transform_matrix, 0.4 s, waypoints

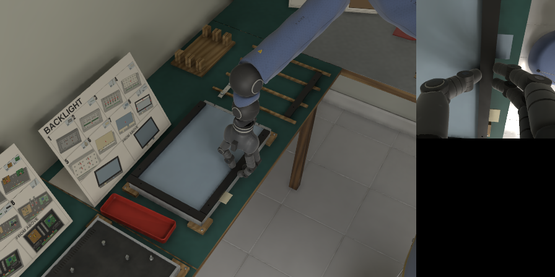R 716 -106 64, 5 0 -100, -100 0 -5, 17, tips 0 -18 176, 15 21 178, -15 21 178. Base. Camera 241 809 1304, 36 -57 -74, -84 -54 0
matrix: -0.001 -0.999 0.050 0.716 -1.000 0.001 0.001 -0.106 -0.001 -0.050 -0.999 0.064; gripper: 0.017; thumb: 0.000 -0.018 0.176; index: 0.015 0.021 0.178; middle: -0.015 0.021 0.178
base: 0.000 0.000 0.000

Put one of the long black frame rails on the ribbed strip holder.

matrix: -0.001 -0.999 0.048 0.715 -1.000 0.001 0.001 -0.106 -0.001 -0.048 -0.999 0.072; gripper: 0.002; thumb: 0.000 0.011 0.160; index: 0.015 -0.003 0.168; middle: -0.015 -0.003 0.168
base: 0.000 0.000 0.001
